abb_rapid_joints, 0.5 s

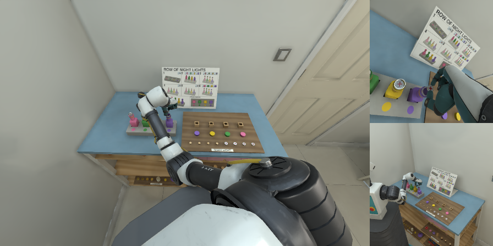R joints 34 -10 84 -36 -91 42, 568 -240 157, 0 0 -100, 67 -74 0, 6, tips 18 31 106, 18 61 108, 7 44 64, -10 41 58, -22 41 52. Torso joints 440. Base. Head -32 49. Camera 59 -44 680, 56 -34 -76, -52 -85 0
MoveAbsJ [33.6,-9.7,83.6,-36.3,-91.0,42.3], vmax, fine, tool0;
g_MoveTo 6.4;
Set_thumb [18.0,31.3,106.5];
Set_index [18.3,61.1,107.9];
Set_middle [6.7,44.5,64.2];
Set_ring [-9.8,41.5,57.8];
Set_little [-21.6,40.7,52.5];
Set_torso [439.8];
Set_base [0.0,0.0,0.0];
Set_head [-31.5,48.9];

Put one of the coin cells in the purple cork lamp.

MoveAbsJ [33.2,-9.7,84.1,-36.3,-91.1,42.1], vmax, fine, tool0;
g_MoveTo 0.0;
Set_thumb [18.5,34.3,104.4];
Set_index [19.1,56.5,105.8];
Set_ring [-9.9,40.9,58.3];
Set_little [-21.3,40.7,52.4];
